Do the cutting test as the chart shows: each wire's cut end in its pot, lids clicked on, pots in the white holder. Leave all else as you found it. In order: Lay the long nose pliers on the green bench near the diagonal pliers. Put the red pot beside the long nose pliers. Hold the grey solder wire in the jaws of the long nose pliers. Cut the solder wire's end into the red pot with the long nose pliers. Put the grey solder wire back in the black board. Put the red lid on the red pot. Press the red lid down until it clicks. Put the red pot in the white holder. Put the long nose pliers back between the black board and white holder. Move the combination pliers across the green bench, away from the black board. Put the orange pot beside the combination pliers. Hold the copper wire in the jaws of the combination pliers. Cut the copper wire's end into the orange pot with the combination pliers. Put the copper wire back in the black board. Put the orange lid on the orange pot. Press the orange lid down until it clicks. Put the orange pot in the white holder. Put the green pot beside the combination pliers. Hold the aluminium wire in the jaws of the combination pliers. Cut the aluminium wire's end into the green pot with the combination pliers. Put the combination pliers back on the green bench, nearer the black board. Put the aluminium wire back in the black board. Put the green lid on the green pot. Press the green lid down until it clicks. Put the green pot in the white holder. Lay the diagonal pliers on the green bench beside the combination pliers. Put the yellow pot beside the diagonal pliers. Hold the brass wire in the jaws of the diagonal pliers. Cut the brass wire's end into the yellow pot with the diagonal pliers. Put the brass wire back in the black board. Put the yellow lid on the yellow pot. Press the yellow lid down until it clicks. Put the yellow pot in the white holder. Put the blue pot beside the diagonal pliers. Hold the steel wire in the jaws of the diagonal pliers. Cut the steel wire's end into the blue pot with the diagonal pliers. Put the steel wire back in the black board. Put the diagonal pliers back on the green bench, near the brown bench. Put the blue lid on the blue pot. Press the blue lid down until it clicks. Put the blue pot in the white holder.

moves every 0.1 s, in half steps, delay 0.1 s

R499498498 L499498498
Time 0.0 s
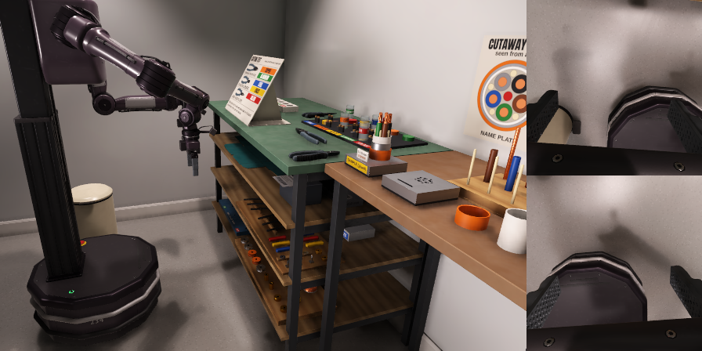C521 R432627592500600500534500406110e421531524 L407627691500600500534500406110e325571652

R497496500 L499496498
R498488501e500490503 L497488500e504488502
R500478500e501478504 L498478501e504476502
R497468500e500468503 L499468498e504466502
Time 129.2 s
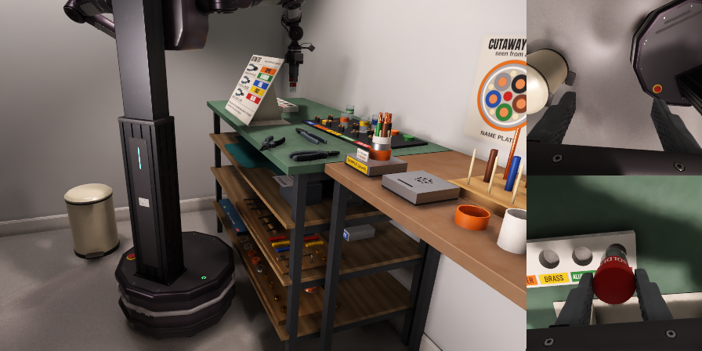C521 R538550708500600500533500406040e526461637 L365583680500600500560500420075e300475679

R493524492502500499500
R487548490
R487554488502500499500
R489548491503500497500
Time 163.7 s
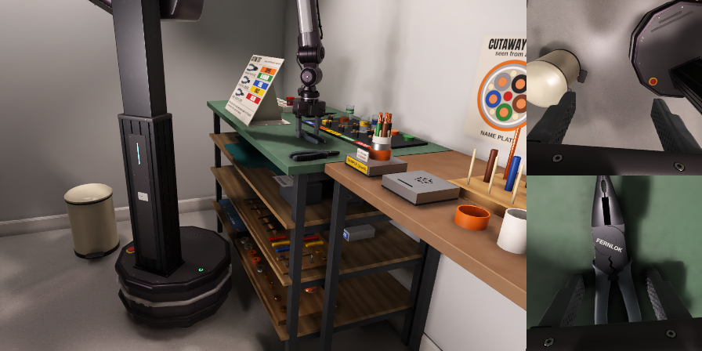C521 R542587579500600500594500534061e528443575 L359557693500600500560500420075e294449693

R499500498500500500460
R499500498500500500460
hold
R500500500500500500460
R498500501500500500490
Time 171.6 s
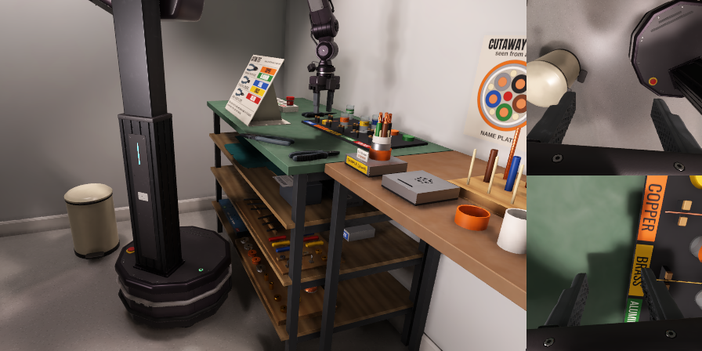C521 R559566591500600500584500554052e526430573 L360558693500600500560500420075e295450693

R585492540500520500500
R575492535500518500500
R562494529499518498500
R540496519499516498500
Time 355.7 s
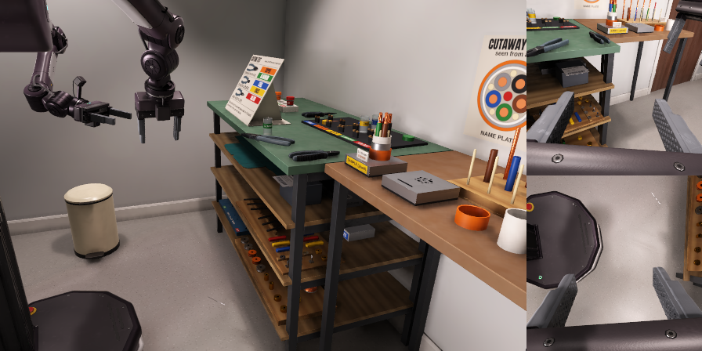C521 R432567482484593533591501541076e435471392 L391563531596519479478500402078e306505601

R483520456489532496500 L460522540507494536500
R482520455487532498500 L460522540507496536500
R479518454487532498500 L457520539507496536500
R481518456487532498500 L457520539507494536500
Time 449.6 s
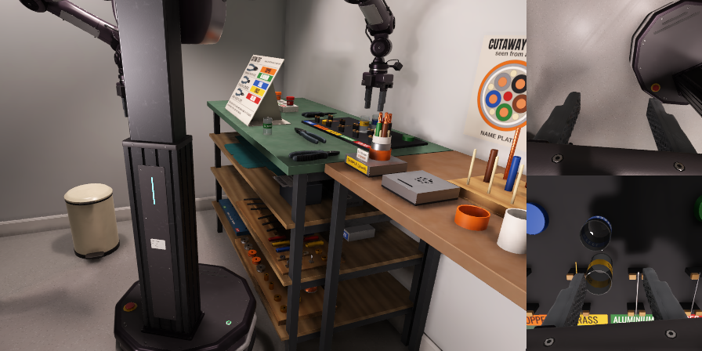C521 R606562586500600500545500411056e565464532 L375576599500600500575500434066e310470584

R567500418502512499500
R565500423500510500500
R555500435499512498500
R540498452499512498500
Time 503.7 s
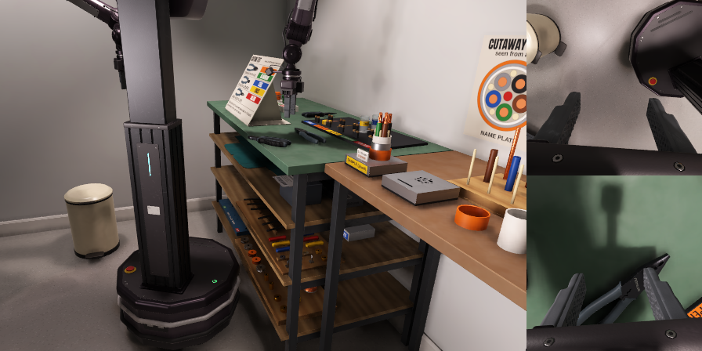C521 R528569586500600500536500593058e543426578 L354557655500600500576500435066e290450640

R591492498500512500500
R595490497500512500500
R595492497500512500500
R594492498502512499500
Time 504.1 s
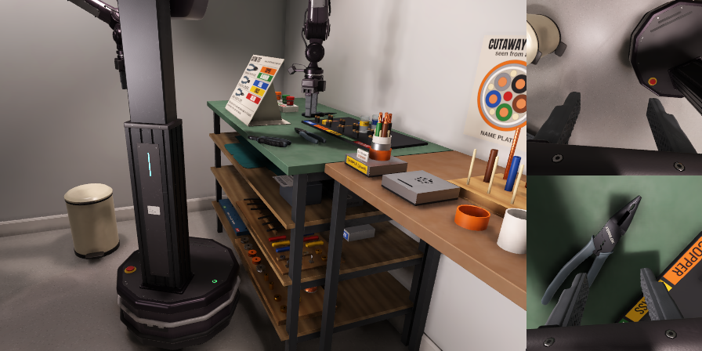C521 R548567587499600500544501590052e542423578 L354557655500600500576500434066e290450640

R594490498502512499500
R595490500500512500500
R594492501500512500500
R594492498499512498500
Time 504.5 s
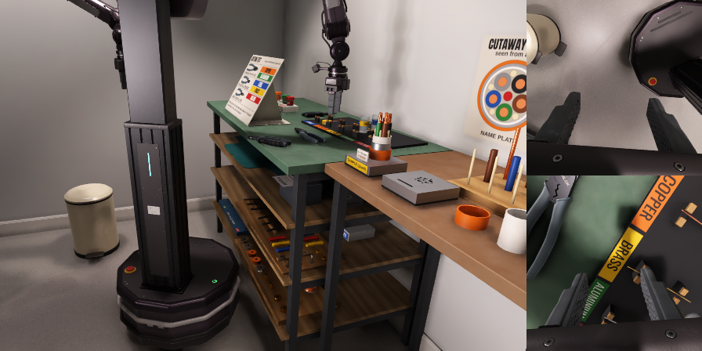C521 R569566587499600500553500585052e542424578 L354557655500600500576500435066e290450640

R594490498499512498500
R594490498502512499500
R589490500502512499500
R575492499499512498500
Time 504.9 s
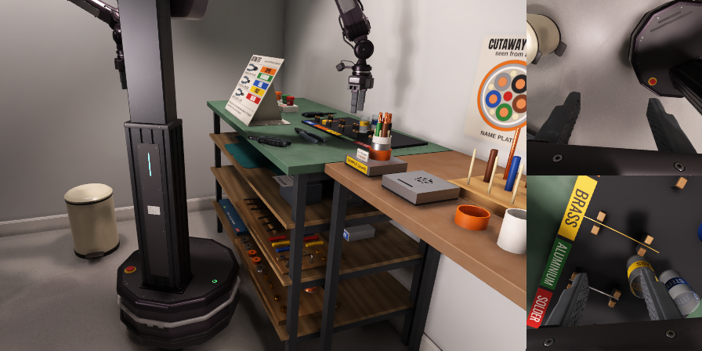C521 R591564587500600500560500580052e544431579 L354557655500600500576500435066e290450640

R557492499499510498500
R530494498500506500500
hold
hold
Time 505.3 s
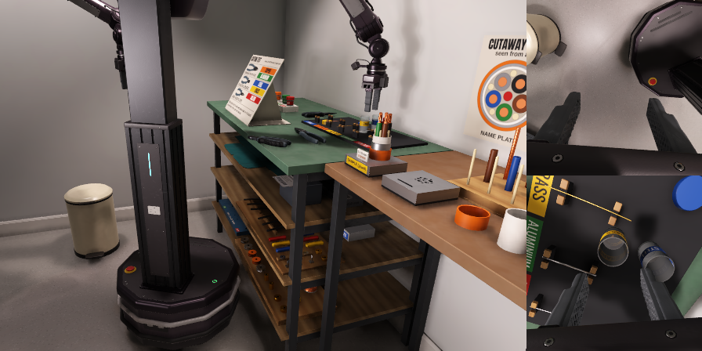C521 R601563587499600500565501576052e545439579 L354557655500600500576500434066e290450640

R497498497500500497500
hold
hold
R494506502500486500500
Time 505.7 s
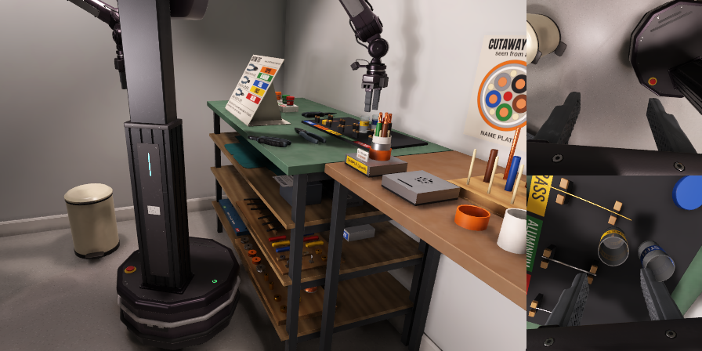C521 R601563587500600500565500576052e545439579 L354557655500600500576500435066e290450640

R488512508500474500500
R487516509500470500500
R488518510500470500500
R488518508500470500500
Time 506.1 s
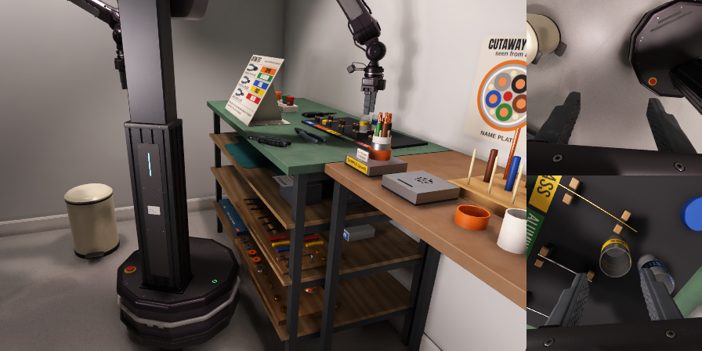C521 R599566589500600500550500587052e545441580 L354557655500600500576500434066e290450640

R490520503500472500500
R491526505500482500500
R493532504
R494534502
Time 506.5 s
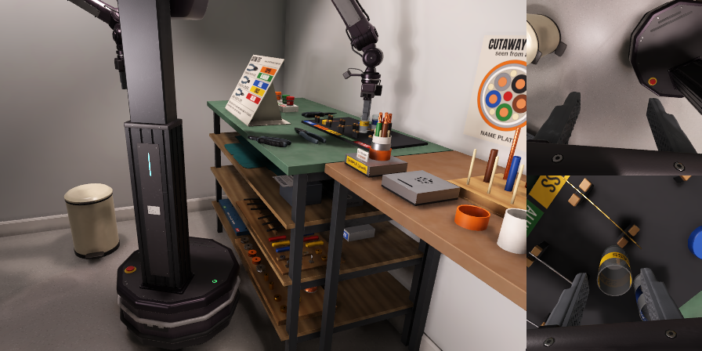C521 R598572591499600500535500594052e545445580 L354557655500600500576500435066e290450640

R497532500
R497518500
hold
hold
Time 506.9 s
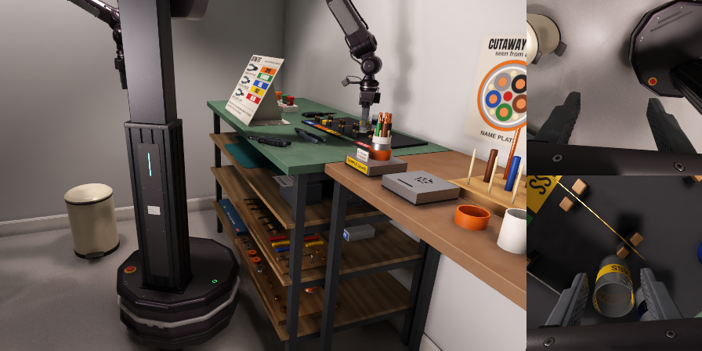C521 R597578591499600500535501594052e544452581 L354557655500600500576500434066e290450640

hold
hold
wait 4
R497496500500500500497
R497496500500500500497
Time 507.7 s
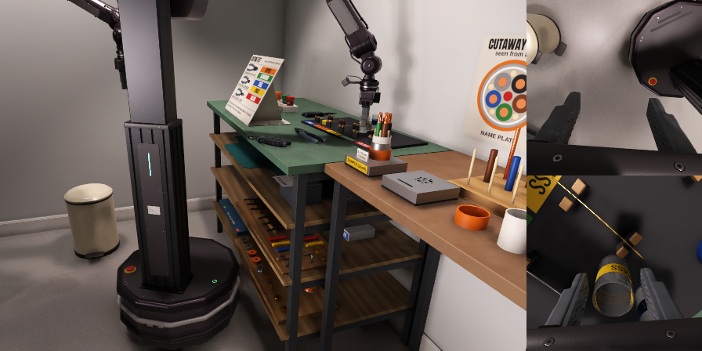C521 R597578591500600500535500594052e544452581 L354557655500600500576500434066e290450640

hold
R497498497
R497498497502500499497
hold
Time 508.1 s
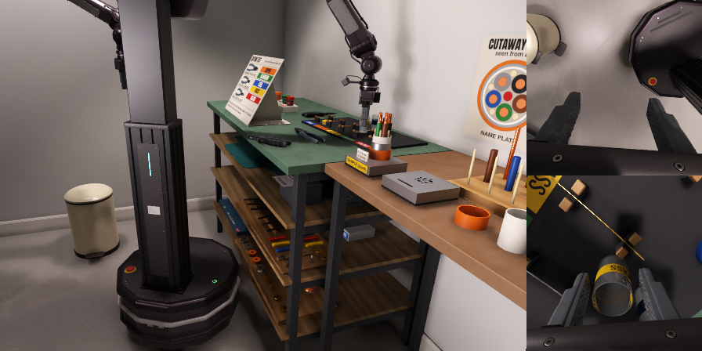C521 R597577591500600500535500594046e544452581 L354557655500600500576500435066e290450640

R499498498500500500497
hold
R497498500500500500497
hold
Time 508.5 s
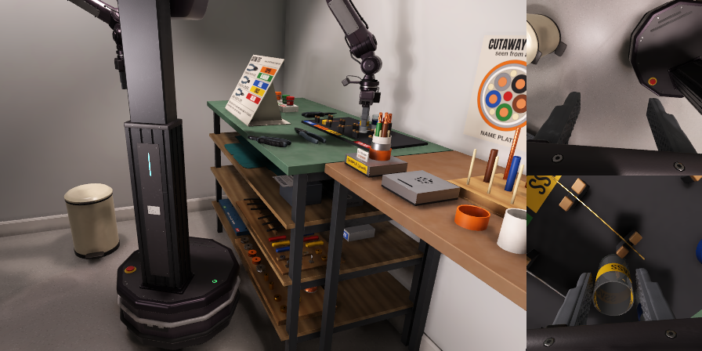C521 R598578591500600500535500594040e544452581 L354557655500600500576500435066e290450640

R497498497500500500497
R497498497
R496498498500500500497
R497498500
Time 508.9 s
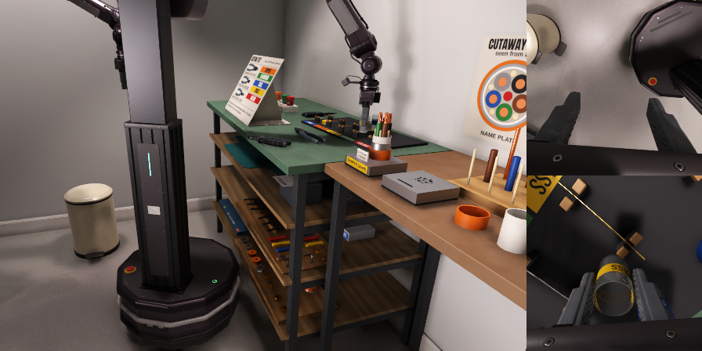C521 R597578591500600500535500594034e544452581 L354557655500600500576500435066e290450640

R499498498500500500497
hold
R497498500502500499497
R497498500502500499497
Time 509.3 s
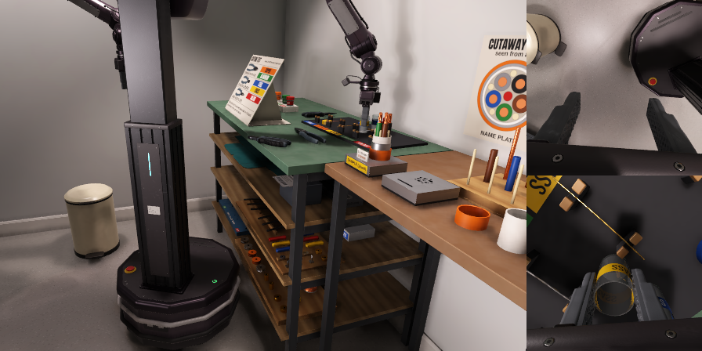C521 R597578591499600500535500594034e544452581 L354557655500600500576500435066e290450640

R497498497500500500497
R497498497500500500497
R499498498500500500497
R499498498500500500497
R497498500500500500497
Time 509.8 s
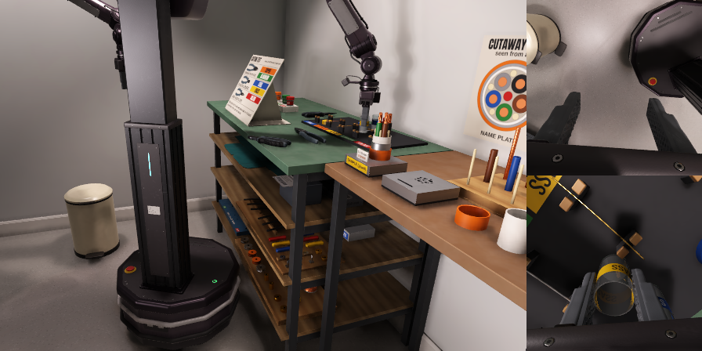C521 R597578591500600500535500594034e544452581 L354557655500600500576500435066e290450640

R497498500500500500497
R497498500500500500497
R497498497500500500497
R497498497500500500497
R497498497500500500497
R497498497500500500497
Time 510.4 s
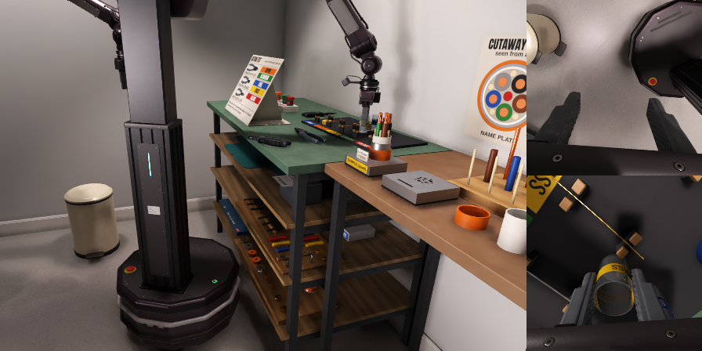C521 R597578591499600500535500594034e544452581 L354557655500600500576500435066e290450640

R496498498502500499497
R496498498502500499497
R497498497500500500497
R499498498500500500497
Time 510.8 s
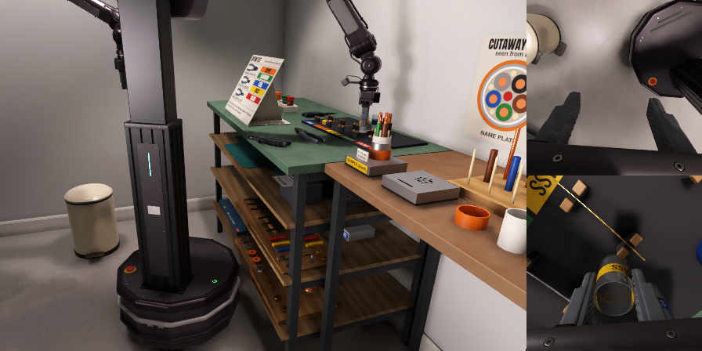C521 R597578591500600500535500594034e544452581 L354557655500600500576500435066e290450640

R497492500500500500497
R496464498500500500497 L500500503
R495434497500500500497 L501498504
R478416495500500500497 L498498504
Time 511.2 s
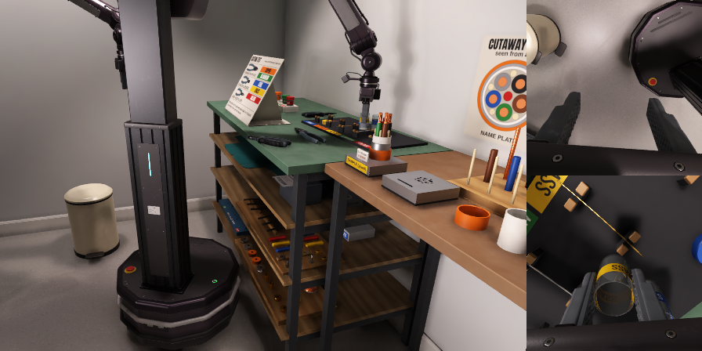C521 R597573591500600500535500594034e545448580 L355557655500600500576500434066e290450640

R451418495500498500497 L497500500
R423444493500496500497
R401474490500494500497e484434487
R393492489500494500497
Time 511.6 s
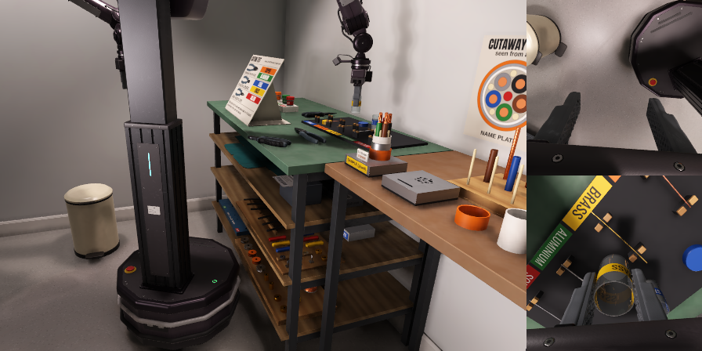C521 R585558590500600500533500594034e543426580 L354557656500600500576500435066e291450641

R393500492501494502497
R393502492501494502497
R393500492500494500497
R392498490498494501497
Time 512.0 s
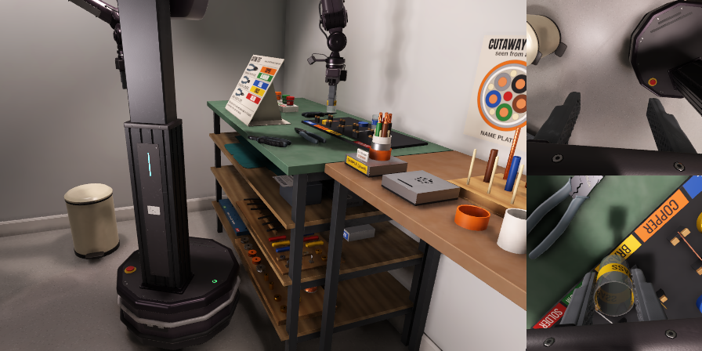C521 R561558588500600500529500596034e540417578 L355557656500600500576500435066e291450641

R392500490498494501497
R393500489500494500497
R393500489501494502497
R394500491501494502497
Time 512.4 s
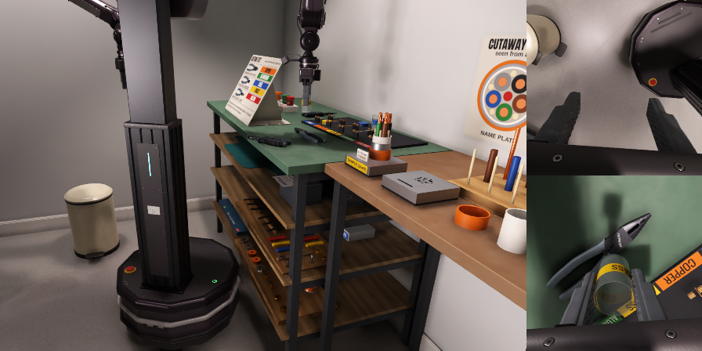C521 R538558586500600500524500597034e539414578 L354557656500600500576500435066e291450641

R397500491500494500497
R411500492500494500497
R432500495501494502497
R464500494501496502497
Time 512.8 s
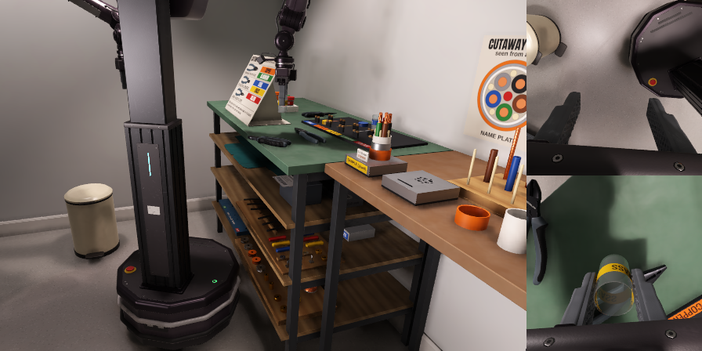C521 R517558585500600500520500598034e540416578 L354557656500600500576500435066e291450641

R489500496500498500497
R499500498500500500497
R500500500500500500497
hold
R499504498500500500497
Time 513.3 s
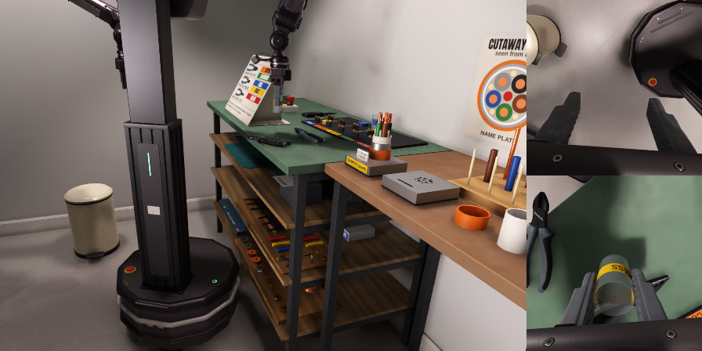C521 R514559584500600500518500598034e540417578 L355557656500600500576500435066e291450641

R497526497500500500497
R500550497500500500497
R500558497500500500497
R500554497500500500497
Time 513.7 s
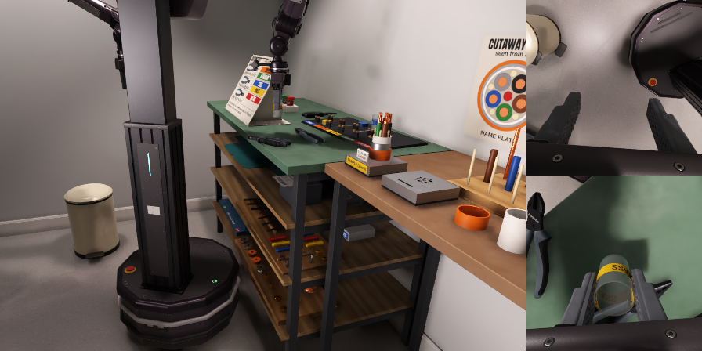C521 R514564584500600500518500598034e542424578 L354557656500600500576500435066e291450641

R499546498502500499497
R499540498502500499497
R499538498
R499534498500500500497
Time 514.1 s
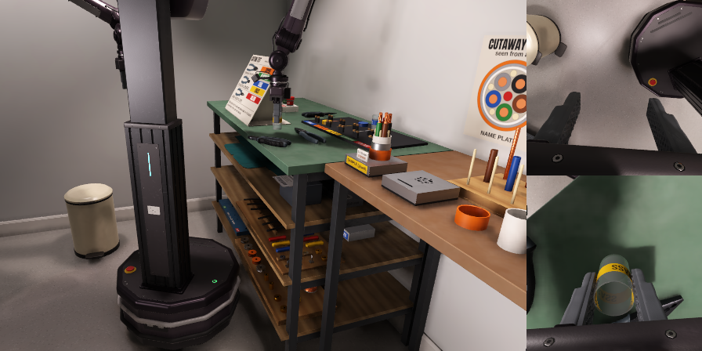C521 R514575584500600500518500598034e544436578 L355557656500600500576500435066e291450641

R499520498500500500497
R499506498500500500497
hold
hold
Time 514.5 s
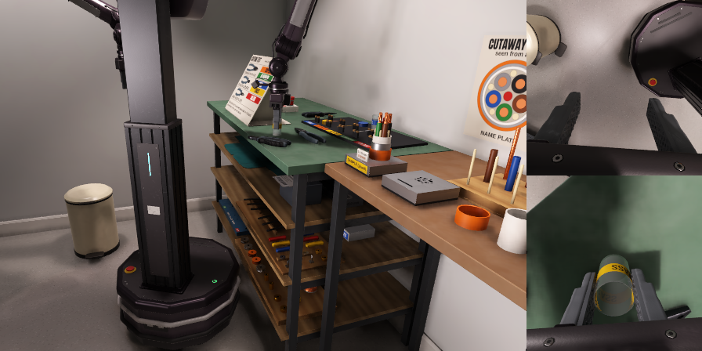C521 R514580584500600500518500598034e544440578 L354557656500600500576500435066e291450641

R499500498500500500518
hold
hold
hold
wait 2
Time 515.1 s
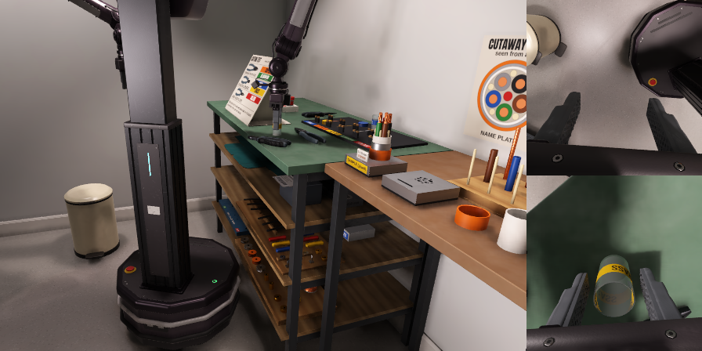C521 R514580584500600500518500598052e544440578 L354557656500600500576500435066e291450641

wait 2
R500482497
R500450497
R499424498
R497412500
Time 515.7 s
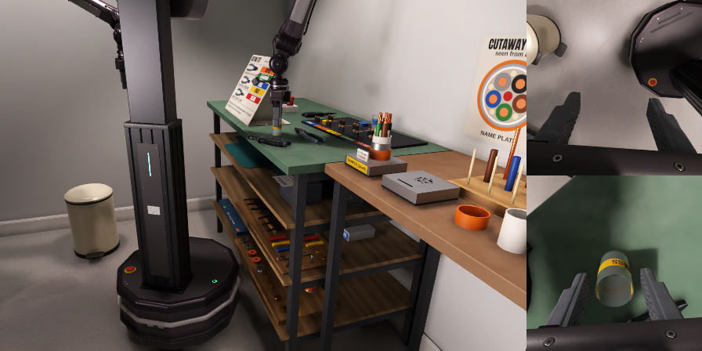C521 R514575584500600500518500598052e544435578 L355557656500600500576500435066e291450641

R496430498
R497468497
hold
hold
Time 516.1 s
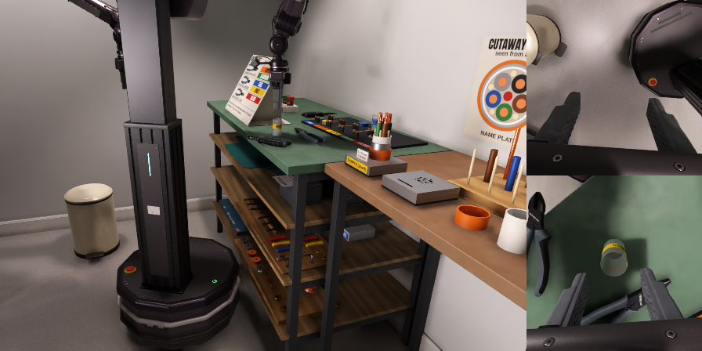C521 R514561584500600500518500598052e541421579 L354557656500600500576500435066e291450641

R500500497
hold
R499500498
R500500500
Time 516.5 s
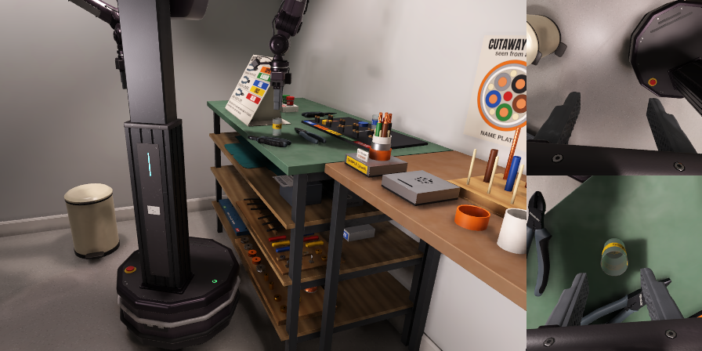C521 R514562584500600500518500598052e541421579 L355557656500600500576500435066e291450641

hold
hold
hold
B499499496
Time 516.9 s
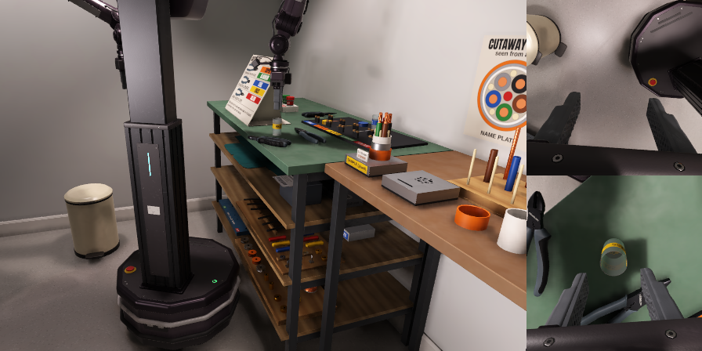C521 R514562584500600500518500598052e542421579 L354557656500600500576500435066e291450641

B497497485
B493494469
B489491454
B485488443
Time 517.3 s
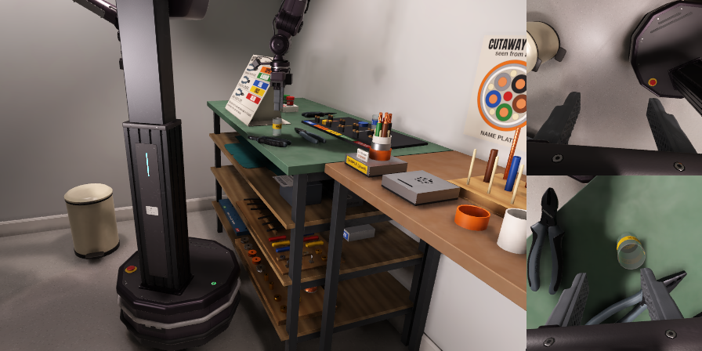C521 R515561576500600500525500597052e542421571 L360557658500600500571500430066e294450645

B483487435
B483487432
B484487433
B485488439
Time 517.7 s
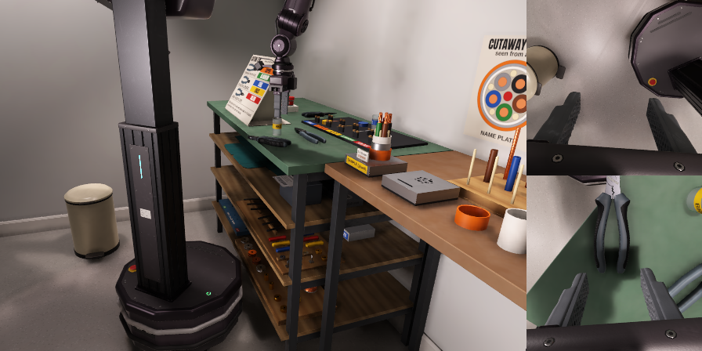C521 R515562546500600500544500590052e540421538 L380556657500600500556500417066e311450658

R497498503 B487490448
B490493460
B494496475
B498498489
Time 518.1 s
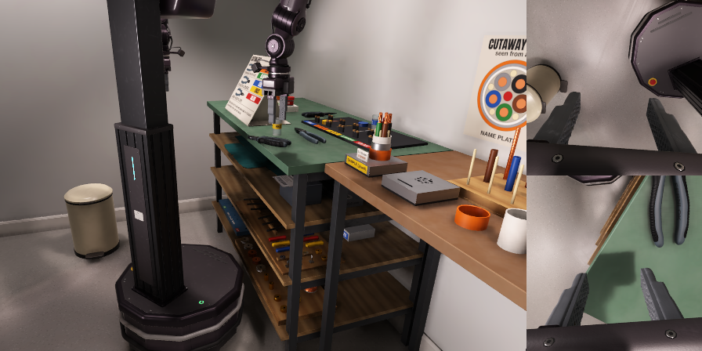C521 R511562525500600500556500583052e534421511 L393557655500600500543500410066e328450667

B499497490
B497493477
B494488459
B492484446
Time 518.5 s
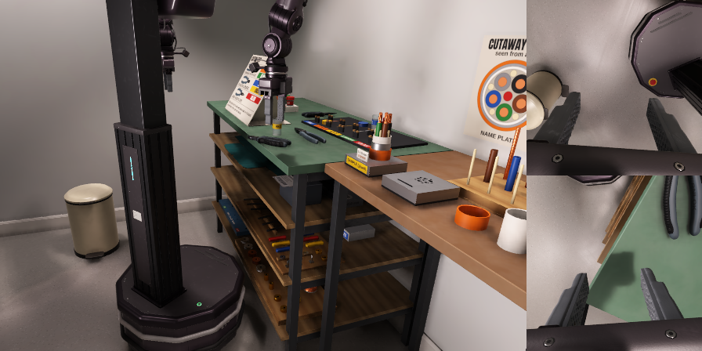C521 R509561520500600500561500579052e532421504 L399557656500600500538500407066e334450670

B490481438
B489479433
B490480433
B491482437
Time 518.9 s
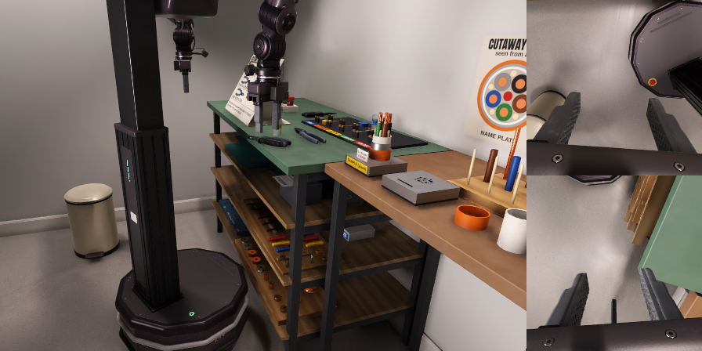C521 R502562492500600500575500566052e522421476 L421557647500600500519500402066e357450675

B492485445
B493488457
B496492472
B498496487
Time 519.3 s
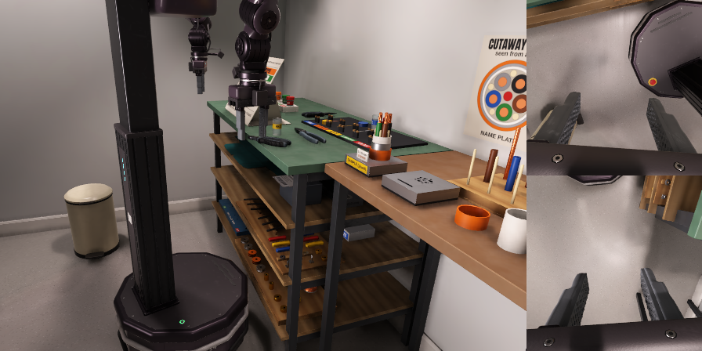C521 R493562474500600500584500554052e508421452 L436557640500600500504500400066e380450677

B500497491
B500494480
B500488463
B499484449
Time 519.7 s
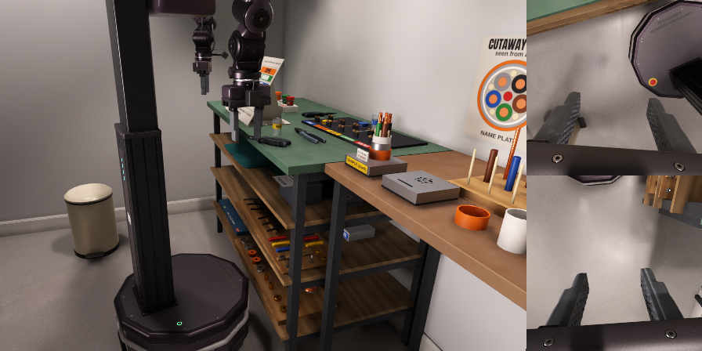C521 R489561470500600500587500549052e504421446 L442557638500600500498500400066e387450677

B499480440
B498478434
B498478432
B498479434
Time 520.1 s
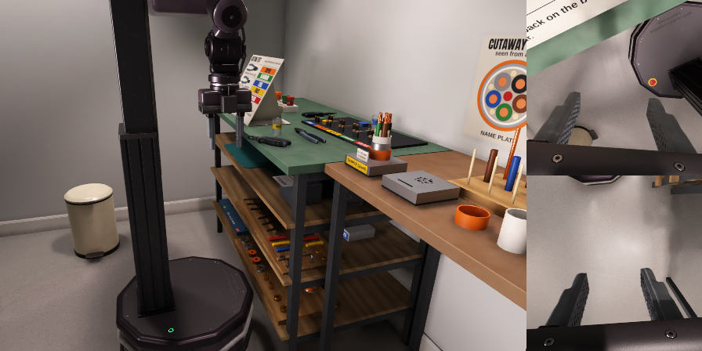C521 R477562450500600500595500532052e488421426 L462557624500600500479500402066e414450674

B499482441
B499485452
B499489465
B500494480
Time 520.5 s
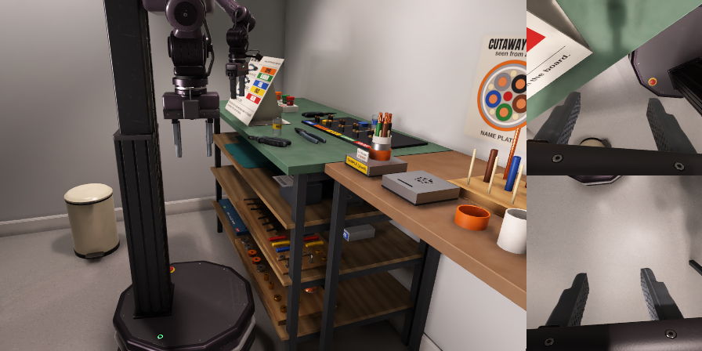C521 R462562435500600500599500515052e468421409 L477557610500600500463500407066e440450666

B501498491
B502496487
B503492472
B505487456
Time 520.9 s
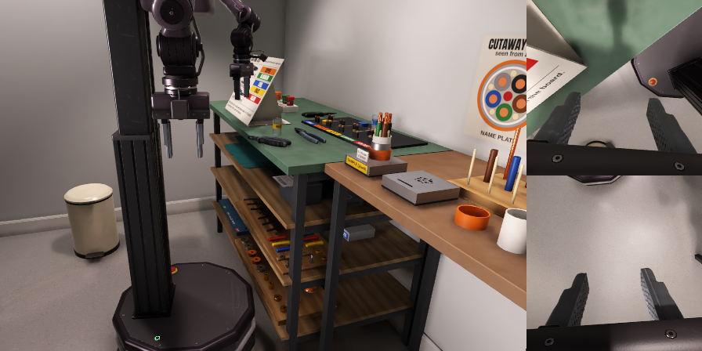C521 R458561433500600500599500510052e462421405 L482557607500600500459500409066e447450663

B506483444
B507480436
B507479433
B507480434
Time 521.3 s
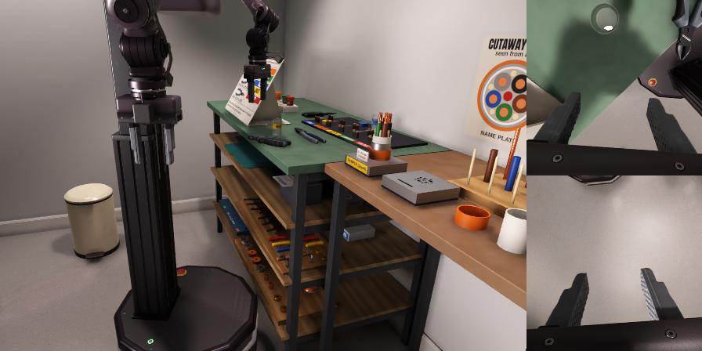C521 R444562421500600500600500492052e444421395 L498557588500600500443500418066e472450652

B507481438
B506484446
B504488458
B503492473
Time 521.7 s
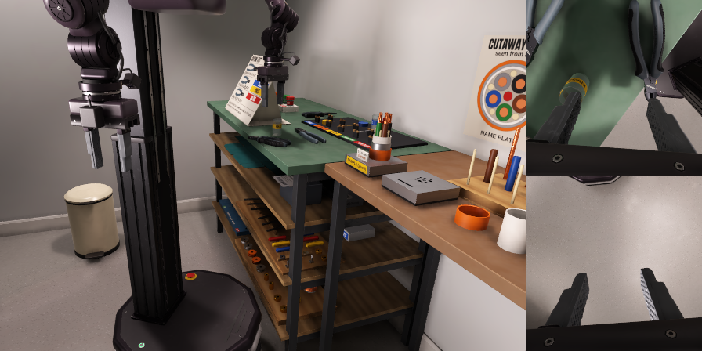C521 R427562413500600500597500475052e422421387 L510557567500600500429500429066e498450634

B502497488
hold
hold
hold
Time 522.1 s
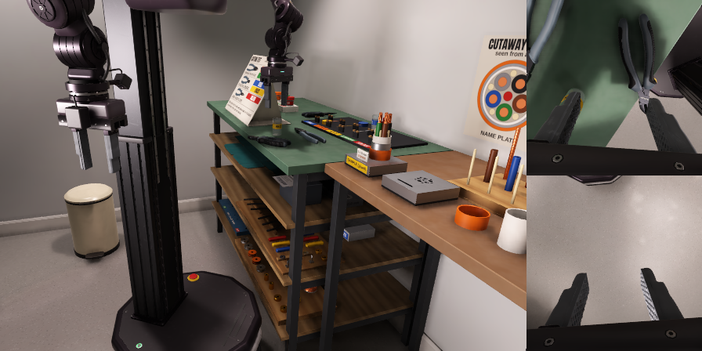C521 R424562412500600500596500471052e416421386 L512557563500600500427500432066e504450629

hold
hold
R514498504500514500500 L519500507500486500470
R530496514500530500500 L541504517500470500500
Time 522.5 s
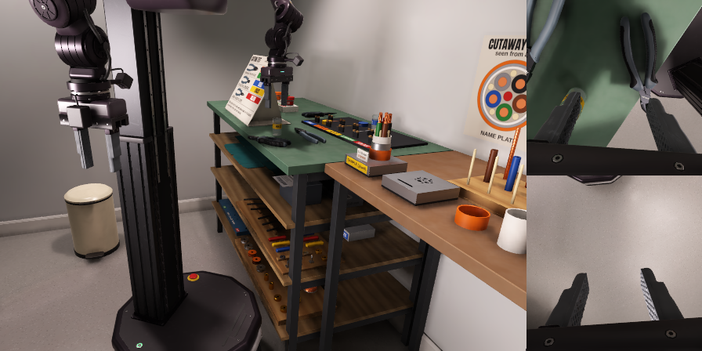C521 R424562412500600500595500470052e416421386 L512557564500600500428500431066e504450629

R544494520500534500500 L559506526500464500500
R552494524500534500500 L572506528500466500500
R555494524500534500500 L576506530500466500500
R556494523500534500500 L574506528500466500500
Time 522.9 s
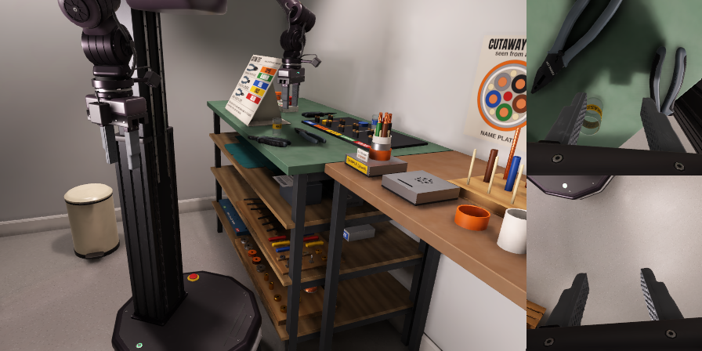C521 R435561416500600500584500446052e415423385 L527558569500600500448500414046e504449629

R558494521500536500500 L573506530500466500500
R556492523500536500500 L573504530502466499500
R556492523500534500500 L574504528502464499500
R556494523500534500500 L574506528499466498500
